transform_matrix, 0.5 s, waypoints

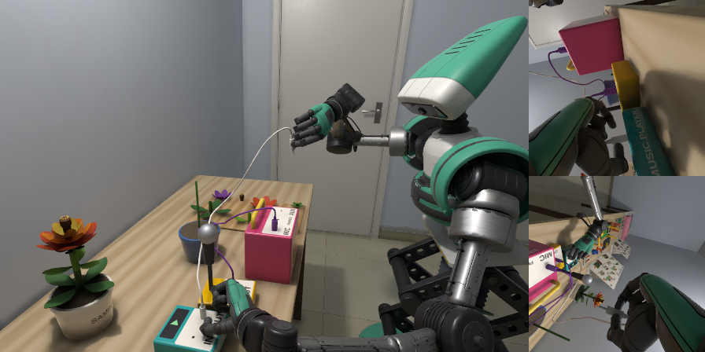R 498 146 347, 87 17 -46, -19 98 0, 1, tips 17 34 106, 19 55 108, 7 45 62, -10 43 55, -22 42 51. L 614 432 55, 90 -9 -43, 2 99 -16, 13, tips 15 -27 107, 17 -67 107, 7 -43 66, -10 -41 59, -22 -41 53. Base. Camera 399 892 527, 20 -92 -33, -98 -21 1
right matrix: -0.451 -0.195 0.871 0.498 -0.092 0.981 0.172 0.146 -0.888 -0.003 -0.460 0.347; gripper: 0.001; thumb: 0.017 0.034 0.106; index: 0.019 0.055 0.108; middle: 0.007 0.045 0.062; ring: -0.010 0.043 0.055; little: -0.022 0.042 0.051
left matrix: -0.442 0.020 0.897 0.614 -0.133 0.987 -0.088 0.432 -0.887 -0.158 -0.434 0.055; gripper: 0.013; thumb: 0.015 -0.027 0.107; index: 0.017 -0.067 0.107; middle: 0.007 -0.043 0.066; ring: -0.010 -0.041 0.059; little: -0.022 -0.041 0.053
base: 0.000 0.000 0.000

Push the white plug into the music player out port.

right matrix: -0.421 -0.163 0.892 0.518 -0.075 0.987 0.145 0.113 -0.904 -0.006 -0.428 0.257; gripper: 0.000; thumb: 0.018 0.047 0.099; index: 0.021 0.043 0.099; ring: -0.010 0.043 0.056
left matrix: -0.443 0.028 0.896 0.533 -0.128 0.987 -0.094 0.440 -0.888 -0.156 -0.433 0.119; gripper: 0.016; thumb: 0.017 -0.025 0.106; index: 0.017 -0.070 0.107; middle: 0.006 -0.043 0.074; ring: -0.010 -0.041 0.065; little: -0.022 -0.040 0.058
